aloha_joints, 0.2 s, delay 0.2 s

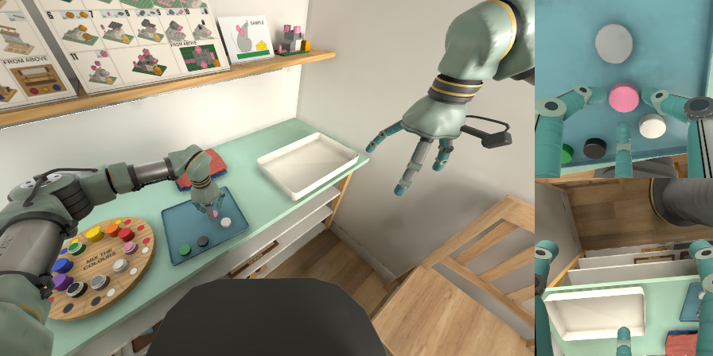R joints 110 57 -82 109 -125 141 91, 423 -307 1114, 0 0 -100, 0 100 0, 142, tips 0 -82 147, 71 41 147, -71 41 147. L joints 77 37 -91 93 -131 99 -15, 521 200 816, 0 0 -100, 75 -66 0, 44, tips 0 30 147, 26 -15 147, -26 -15 147. Torso joints 343. Base. Camera 108 -2 1382, 72 -1 -69, -1 -100 0
[1.344, 0.649, -1.580, 1.621, -2.291, 1.724, -0.265, 0.31, 0.000, 0.030, 0.147, 0.026, -0.015, 0.147, -0.026, -0.015, 0.147, 1.924, 0.988, -1.428, 1.896, -2.189, 2.463, 1.595, 1.00, 0.000, -0.082, 0.147, 0.071, 0.041, 0.147, -0.071, 0.041, 0.147, 0.343, 0.000, 0.000, 0.000]

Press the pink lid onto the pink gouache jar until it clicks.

[1.310, 0.640, -1.583, 1.598, -2.303, 1.689, -0.258, 0.32, 0.000, 0.031, 0.147, 0.026, -0.015, 0.147, -0.027, -0.016, 0.147, 1.924, 0.988, -1.429, 1.896, -2.189, 2.463, 1.595, 1.00, 0.000, -0.082, 0.147, 0.071, 0.041, 0.147, -0.071, 0.041, 0.147, 0.343, 0.000, 0.000, 0.000]
